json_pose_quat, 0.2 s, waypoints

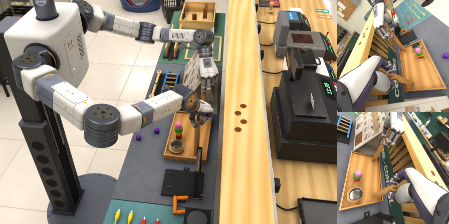R 602 -66 998, 0 0 -100, 57 82 0, 14, tips 15 33 124, 24 62 126, 6 61 125, -10 43 56, -22 42 51. L 610 167 999, 0 0 -100, -29 96 0, 14, tips 15 -33 124, 23 -62 125, 6 -61 125, -10 -42 56, -22 -42 51. Camera 659 -1074 1887, -13 76 -64, 99 15 -2
{"right": {"position": [0.602, -0.066, 0.998], "rotation": [0.002, -0.301, -0.954, 0.001], "gripper": 0.014, "thumb": [0.015, 0.033, 0.124], "index": [0.024, 0.062, 0.126], "middle": [0.006, 0.061, 0.125], "ring": [-0.010, 0.043, 0.056], "little": [-0.022, 0.042, 0.051]}, "left": {"position": [0.610, 0.167, 0.999], "rotation": [0.002, -0.144, 0.990, -0.001], "gripper": 0.014, "thumb": [0.015, -0.033, 0.124], "index": [0.023, -0.062, 0.125], "middle": [0.006, -0.061, 0.125], "ring": [-0.010, -0.042, 0.056], "little": [-0.022, -0.042, 0.051]}}

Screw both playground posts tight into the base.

{"right": {"position": [0.602, -0.066, 0.999], "gripper": 0.000, "thumb": [0.018, 0.048, 0.119], "index": [0.022, 0.051, 0.122], "middle": [0.006, 0.056, 0.123], "little": [-0.021, 0.041, 0.051]}, "left": {"rotation": [0.002, -0.070, 0.998, -0.001], "gripper": 0.001, "thumb": [0.014, -0.049, 0.119], "index": [0.022, -0.052, 0.122], "middle": [0.005, -0.054, 0.122], "ring": [-0.010, -0.043, 0.056], "little": [-0.021, -0.041, 0.052]}}
